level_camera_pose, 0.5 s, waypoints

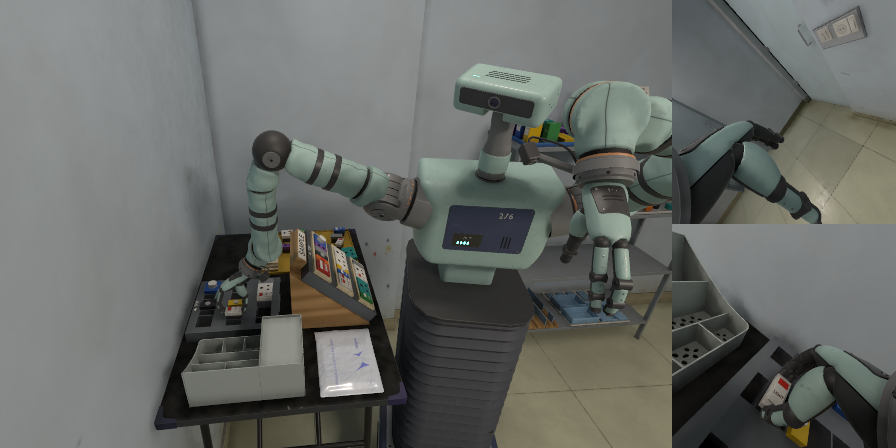R -280 723 847, 1 98 -18, -99 -1 -11, 39, tips 13 13 104, 17 65 105, 3 65 105. L 302 281 389, 0 100 0, 12 0 99, 81, tips 13 10 103, 18 -89 104, 3 -90 105. Base. Camera 783, 0 47 88, 100 -1 0
R430681462501598482401499489039t500500500i500500500m500500500 L575570347500600500512500599081t500500500i500500500m500500500 B500500500

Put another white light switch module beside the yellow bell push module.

R430685462501598482401499489024t504535489i500477494m500487496
